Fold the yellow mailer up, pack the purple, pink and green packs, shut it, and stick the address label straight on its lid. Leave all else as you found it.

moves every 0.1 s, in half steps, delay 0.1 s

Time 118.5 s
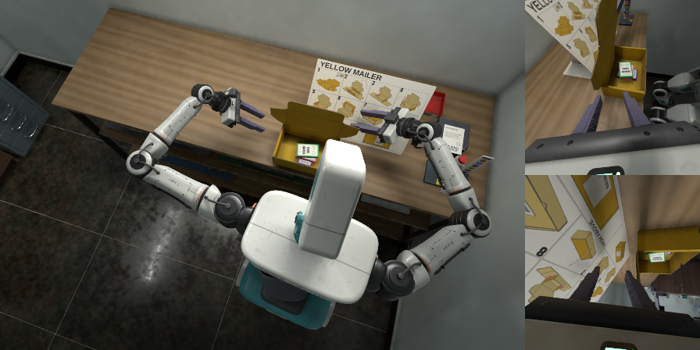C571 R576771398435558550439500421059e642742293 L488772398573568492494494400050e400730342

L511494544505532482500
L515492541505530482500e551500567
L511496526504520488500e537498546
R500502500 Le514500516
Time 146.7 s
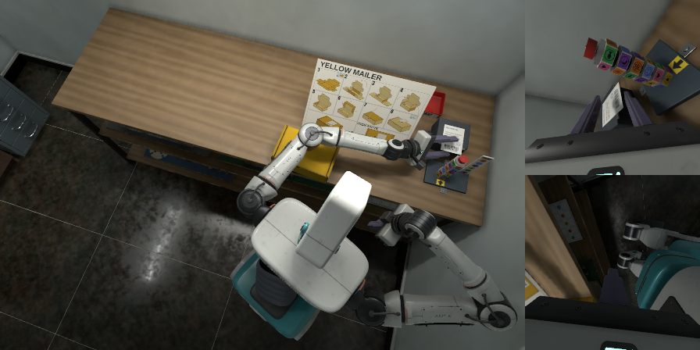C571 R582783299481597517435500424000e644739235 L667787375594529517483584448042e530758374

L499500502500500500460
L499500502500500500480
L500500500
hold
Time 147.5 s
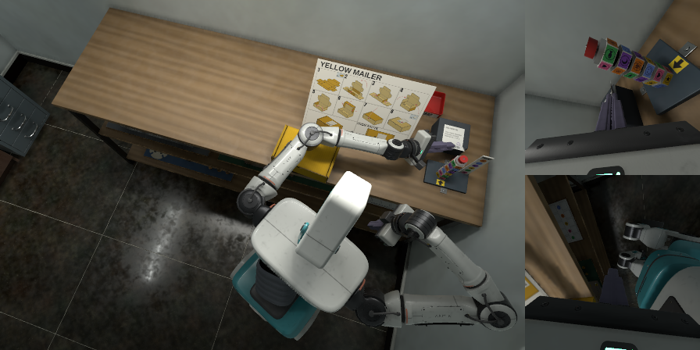C571 R582783299481597517435500424000e644739235 L667786376594529517484584448000e530757374

L496442494e498446495
L492420489
L483410485
L470416484
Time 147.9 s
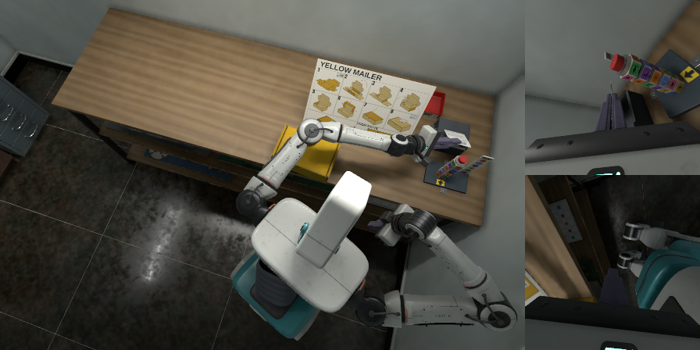C571 R582783299481597517435500424000e644739235 L666770373594529517483584448000e528745373

L451428482499500502500
L433444477496504503500
L422462476494510504500e427456528
L414478478490514506500
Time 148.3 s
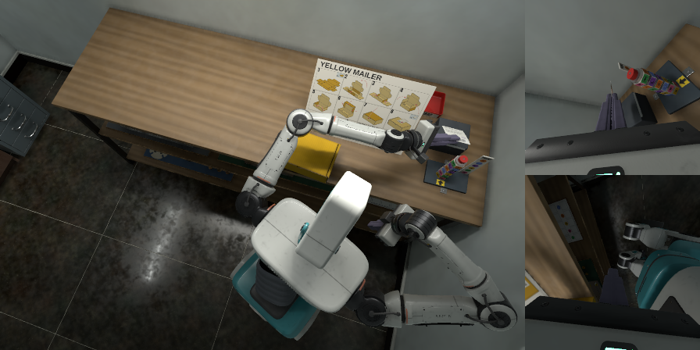C571 R582783299480597517435500424000e644739235 L652757369594531513481582447000e515734377

L411488481489516508500
L408496482489516508500
L409504485490518506500
L407510488490518506500
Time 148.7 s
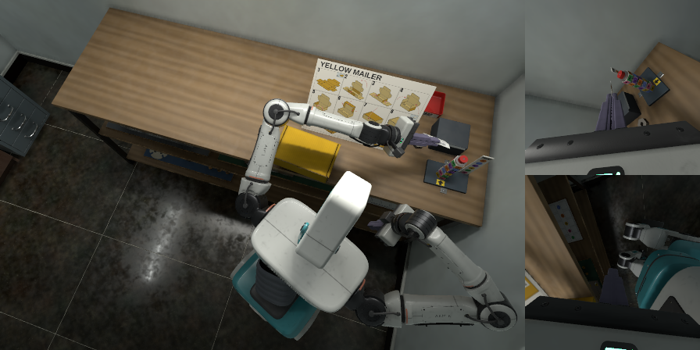C571 R582783299480597517435500424000e644739235 L632756365593536500470577444000e496730383

L408514491489516508500
L408516491489516508500
L408516491489518508500
L408518491489518508500
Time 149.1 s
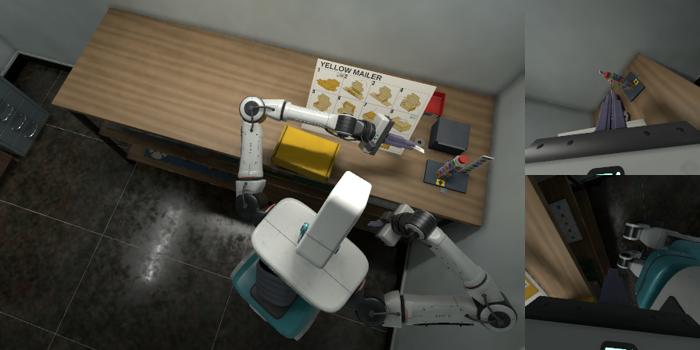C571 R582783299480597517435500424000e644739235 L612759363591540486460571442000e478736388

L410516492487518507500
L409516494487518507500
L407516493489516508500
L407516493489516508500e429540490
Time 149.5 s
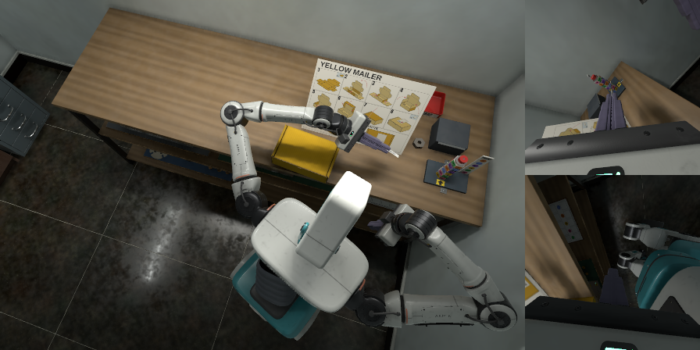C571 R582783299480597517435500424000e644739235 L592762361586543472449564442000e461747389

L409516494489518508500e431532485
L416516493490516506500
L448510496494510504500
L480506499
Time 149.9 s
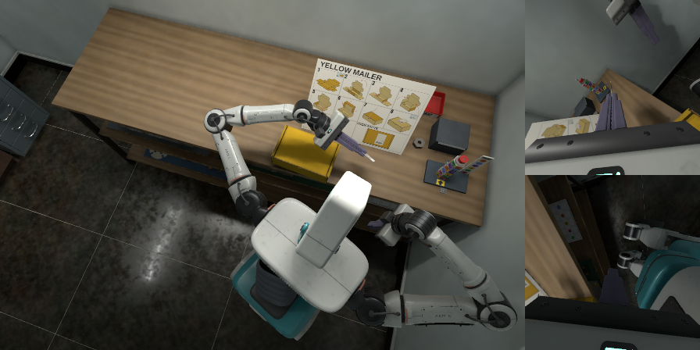C571 R582782299481597517435500424000e644739235 L575764359581544461441558444000e448753385

L499502502499502502500
hold
hold
hold
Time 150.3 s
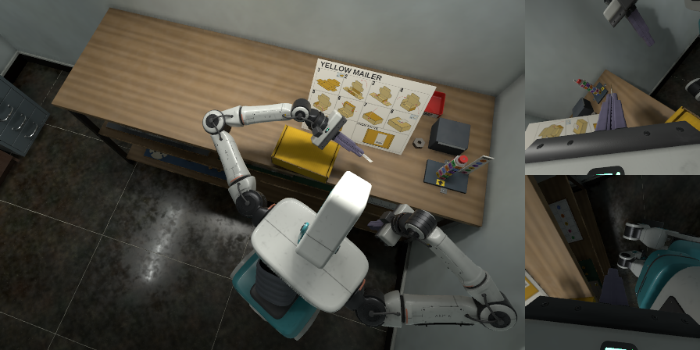C571 R582783299481597517435500424000e644739235 L575764359580544460440557444000e448753385

hold
B500500504
B500500515
B500500531
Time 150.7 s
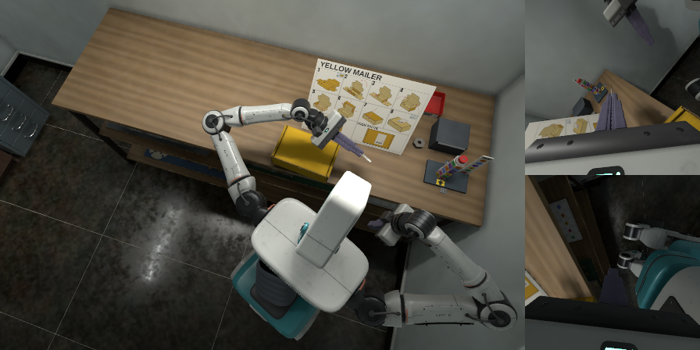C571 R582783300480597516436500423000e644739237 L574764360581544461441557443000e446753384

R499500502 L497500501 B500500547
B500500559
L497500501 B500500566
B499500568
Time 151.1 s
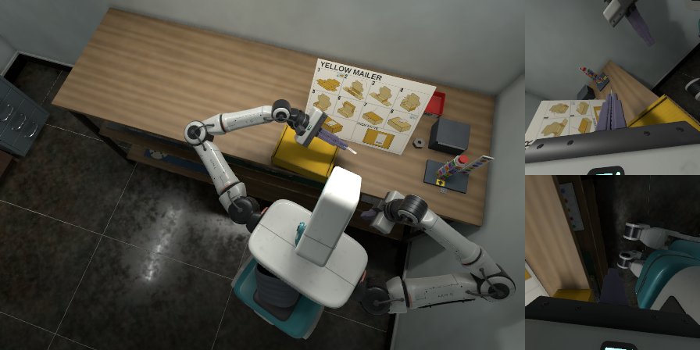C571 R575783311478597513450500413000e647739259 L557764369586544475452557434000e427753371

B499500567
B500500562
B500500552
B500500538
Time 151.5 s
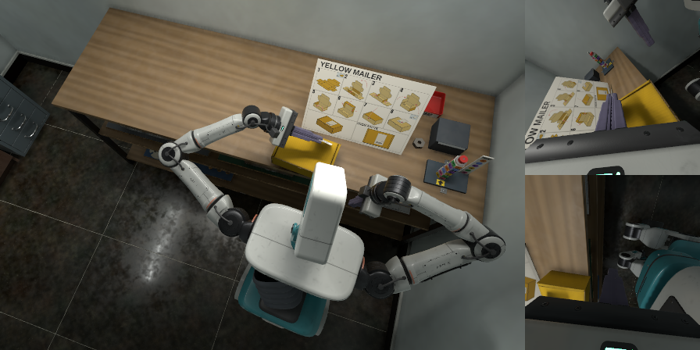C571 R565783321476597508467500406000e646739283 L537764375589544492465557426000e409753352

B500500522
L503500499
L504500500
R501500498
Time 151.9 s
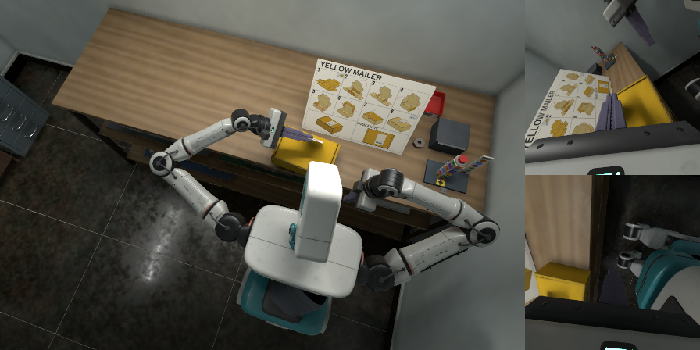C571 R563783323476597507471500404000e645739288 L533764375590544495468557425000e406753348

hold
hold
R491494545504502506500 L498510499
R482488592504504513500 L498520499
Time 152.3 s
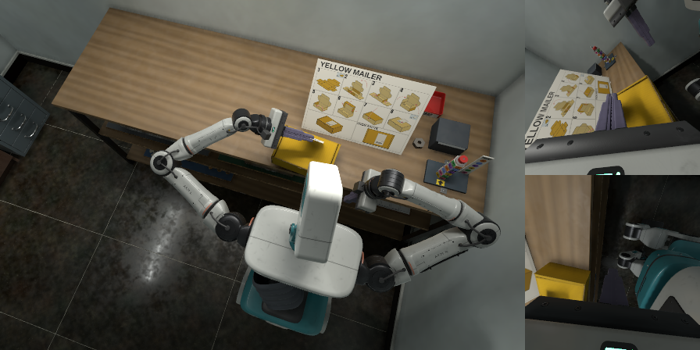C571 R562782326474596509470501405000e645739289 L533765375590544495468557425000e406754348

R477488610505504516500 L497524501500498500500
R478488608506504514500 L495524497
R479486606508506515500e477506540 L491528482
R477486605507506517500e478508538 L487534469499500502500
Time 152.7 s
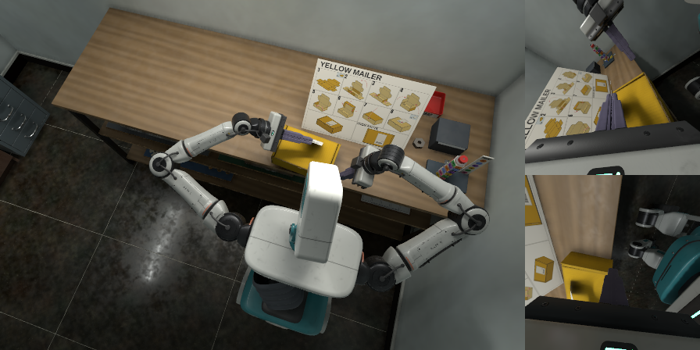C571 R558779349463592513467500406000e640742300 L532771373590544496468558425000e404756346

R475488602507506517500e475508539 L484540465
R470492597508506515500 L486548470
R460498592508506515500 L492554480
R447504581508504515500 L498550490
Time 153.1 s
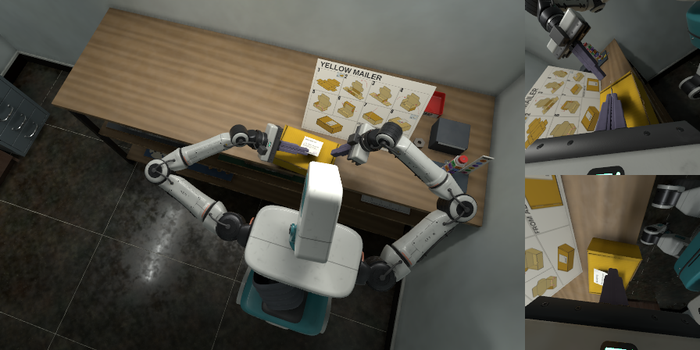C571 R551777370453587518463499407000e634744309 L529781367589545496468557424000e400759341

R437514566507504513500 L499532497
R433522551506504510500 L498512499
R443536536505502507500
R459548524
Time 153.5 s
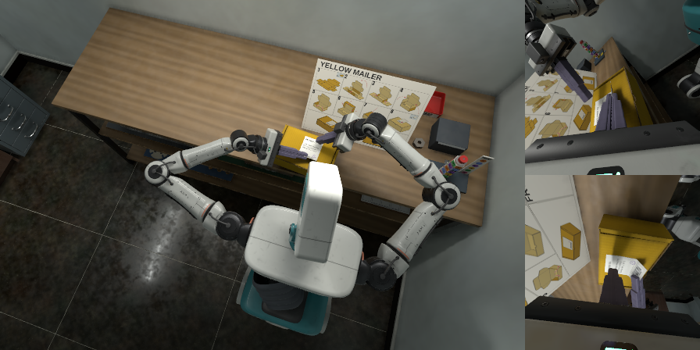C571 R538782382448582522462500408000e626748317 L529785367589545496468557424000e399760341

R480546512
R494534504 L500498500500500500514
R500518500
hold
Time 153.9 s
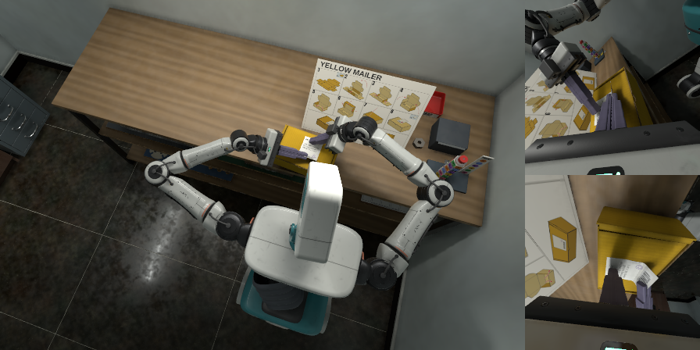C571 R535788383447581523461501408000e625751319 L529785367589545496468557424010e399760341

hold
L501502503
hold
L496498503
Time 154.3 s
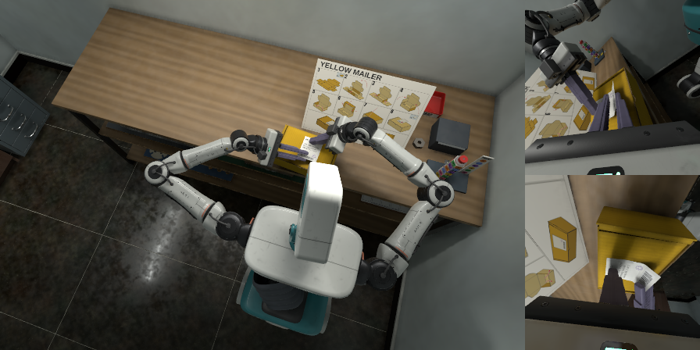C571 R535788383446581523461501408000e625751319 L529785367589545496468557424014e399760341

L479488502
L460480504
L452474502
R501510498 L449472503
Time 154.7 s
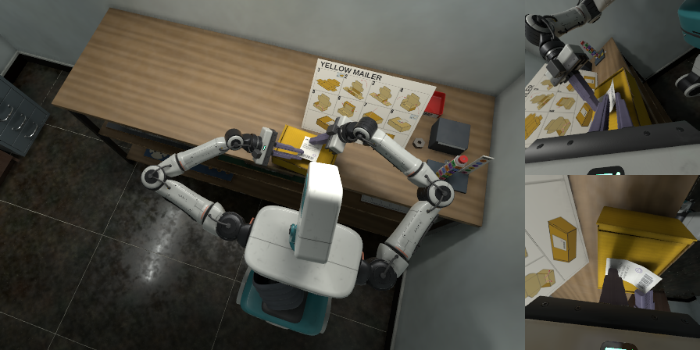C571 R535788383446581523461501408000e625751319 L522781367589545496468557424014e396761335

R499498497 L438468511
R497486489 L430462518500500500540
R486484466 L425460527500500500540
R479494449 L428464535500502500540
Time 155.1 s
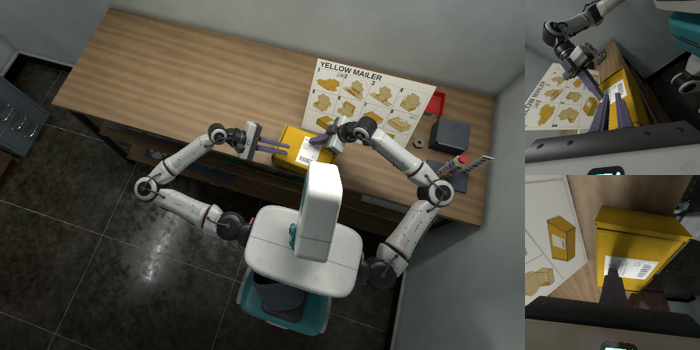C571 R534787380447582522462500408000e626749318 L507773371589545497469557424014e391762326

R484512460 L430468545500502500540
R491526482e507502495 L431470550500500500540
R498520495 L432472553500500500526
R501508498498500499500 L432472553
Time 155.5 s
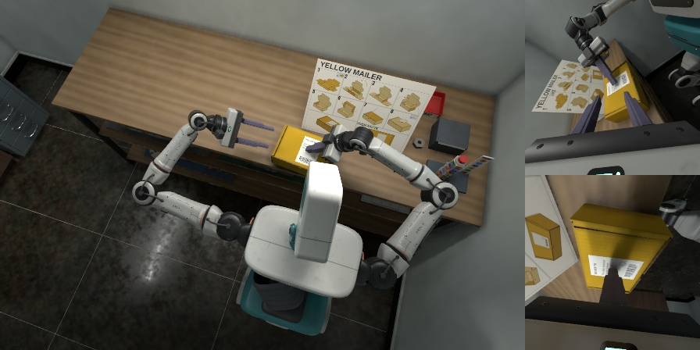C571 R531789375447581523461501408000e628749317 L491766381590544496468557425062e391761325

R500496496 L434474554
R497484489 L439476549
R487482469 L462484530
R479496449 L488494510
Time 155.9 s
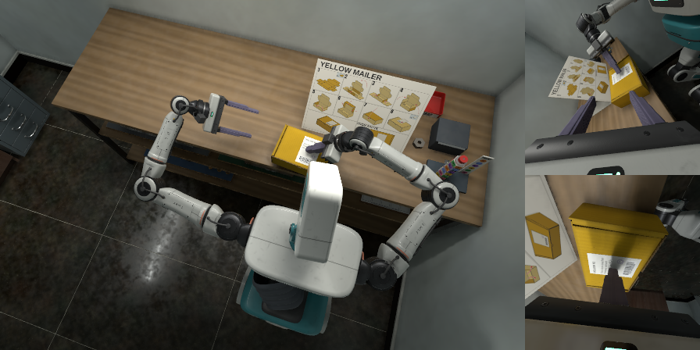C571 R530787372447582522461500408000e627747316 L479761390590544496468557425080e393760329

R485514459
R492526480
R497520496
R501502498
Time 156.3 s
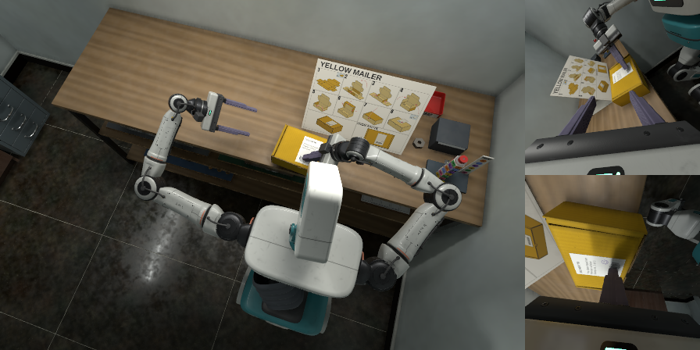C571 R528789366447581523461501408000e629748315 L479761390589544496468557425080e393760329

R508472497
R521436495498500499540
R543424491500500500540
R564434486500500500540
